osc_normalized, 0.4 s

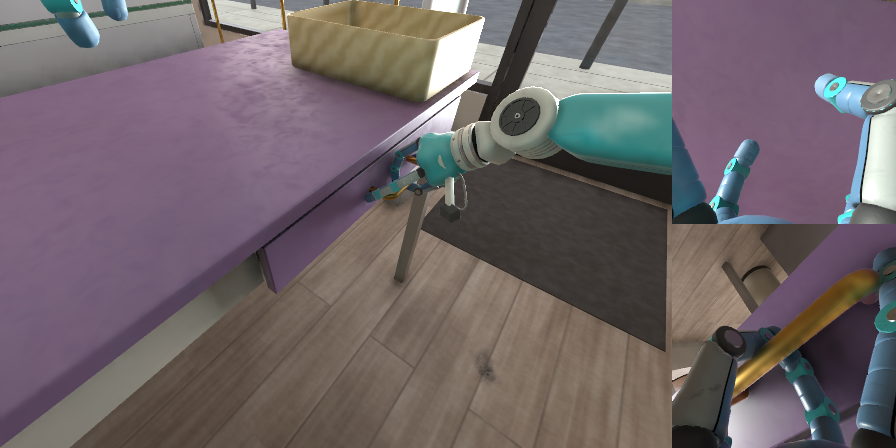R 588 -32 718, 37 65 -67, 35 57 75, 0, tips 0 -9 122, 76 0 122, 0 -2 117, -75 0 122. L 373 204 982, 1 1 -100, -92 -39 -1, 60, tips 0 37 123, 96 0 108, 0 -37 123, -93 0 111. Base. Head 8 45. Camera 158 11 1019, 70 10 -71, 14 -99 0

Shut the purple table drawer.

[0.014, 0.019, 0.001, 0.000, 0.000, 0.000, 1.00, 0.000, 0.000, 0.000, 0.000, 0.000, 0.000, 0.000, 0.000, 0.000, 0.000, 0.000, 0.000, 0.000, 0.000, 0.000, 0.000, 0.000, 0.000, 0.05, 0.000, 0.000, 0.000, 0.000, 0.000, 0.000, 0.000, 0.000, 0.000, 0.000, 0.000, 0.000, 0.000, 0.000, 0.000, 0.000, 0.000]
